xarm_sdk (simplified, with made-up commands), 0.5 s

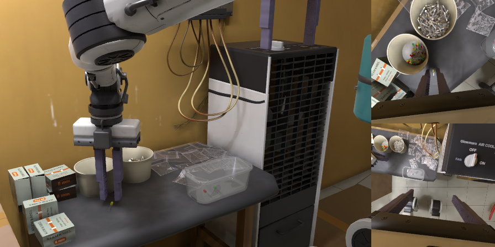R 406 -63 343, 0 0 -100, 0 -100 0, 128. L 529 323 28, 0 0 -100, -62 -78 0, 20. Camera -177 616 441, 78 -54 -32, -57 -82 1
right.set_servo_cartesian([406.0, -62.8, 342.9, -180.0, 0.0, 0.0])
right.set_gripper_position(850)
left.set_servo_cartesian([528.6, 323.0, 27.5, -179.9, 0.1, -38.7])
left.set_gripper_position(132)

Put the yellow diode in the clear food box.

right.set_servo_cartesian([406.0, -63.0, 342.9, -180.0, 0.0, 0.0])
left.set_servo_cartesian([529.9, 321.4, 16.7, -179.8, 0.1, -40.2])
